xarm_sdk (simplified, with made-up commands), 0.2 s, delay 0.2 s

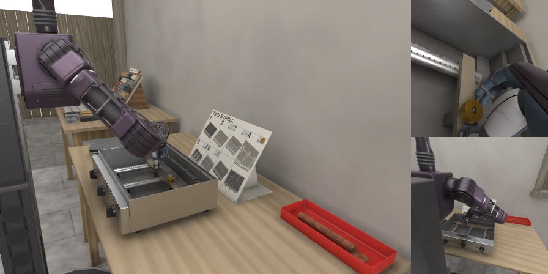R 393 -37 63, 1 -1 -100, 43 90 0, 38, tips 13 15 104, 17 68 106, 5 63 105, -8 34 56, -18 33 50. Base. Camera 4 -1068 537, 49 82 -31, 86 -51 3
arm.set_servo_cartesian([392.8, -36.7, 63.3, -179.8, 0.6, 154.4])
arm.set_gripper_position(403)
arm.move_thumb(13.0, 14.9, 104.2)
arm.move_index(17.3, 68.4, 105.8)
arm.move_middle(5.2, 63.1, 105.3)
arm.move_ring(-8.3, 33.9, 55.7)
arm.move_little(-17.5, 33.0, 50.0)
base.move(0.0, 0.0, 0.0)

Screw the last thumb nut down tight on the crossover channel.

arm.set_servo_cartesian([390.1, -35.2, 63.6, -180.1, -0.2, 180.9])
arm.set_gripper_position(206)
arm.move_thumb(12.8, 26.1, 104.3)
arm.move_index(19.9, 60.6, 105.6)
arm.move_middle(5.0, 52.3, 105.4)
arm.move_little(-18.0, 32.9, 49.3)
base.move(0.2, 0.0, 0.0)
